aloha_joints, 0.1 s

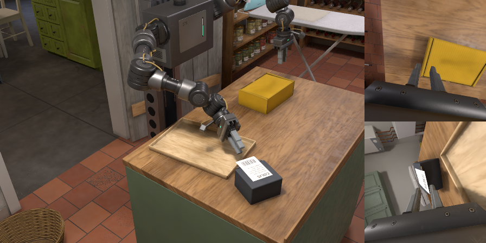R joints 89 53 -107 90 -23 -55 35, 738 -485 98, 84 -40 -38, -34 16 -93, 24. L joints 125 15 -123 95 -63 29 -15, 559 154 165, 5 0 -100, -4 -100 0, 24. Torso joints 683. Base. Camera 1314 -1429 920, -56 63 -54, 76 65 -4
[2.185, 0.260, -2.151, 1.654, -1.107, 0.507, -0.255, 0.22, 1.557, 0.927, -1.861, 1.565, -0.406, -0.964, 0.608, 0.22, 0.683, 0.000, 0.000, 0.000]

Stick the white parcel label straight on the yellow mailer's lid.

[2.186, 0.261, -2.150, 1.657, -1.107, 0.506, -0.253, 0.22, 1.522, 0.881, -1.892, 1.440, -0.307, -0.894, 0.559, 0.22, 0.683, 0.000, 0.000, 0.000]
